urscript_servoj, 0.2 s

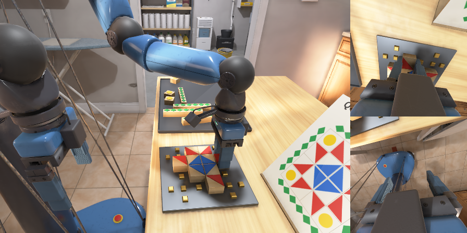R joints 10 -49 144 1 -89 -10, 171 -228 109, 10 0 -99, 0 -100 0, 94. L joints -38 25 65 0 -90 42, 479 -92 33, 0 0 -100, 8 -100 0, 34. Torso joints 802. Base. Camera 348 -501 406, 2 85 -52, 100 -2 1
servoj([0.1803, -0.8582, 2.5127, 0.0196, -1.5543, -0.1806]) # right
rq_move(0) # right
servoj([-0.6574, 0.4331, 1.1386, -0.0030, -1.5705, 0.7370]) # left
rq_move(163) # left
set_torso([0.802])
set_base([0.000, 0.000, 0.0000])

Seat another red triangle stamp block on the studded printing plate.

servoj([0.1815, -0.8566, 2.5122, 0.0198, -1.5560, -0.1818]) # right
servoj([-0.6570, 0.4340, 1.1341, -0.0026, -1.5656, 0.7366]) # left
rq_move(123) # left
set_base([0.000, 0.000, -0.0003])
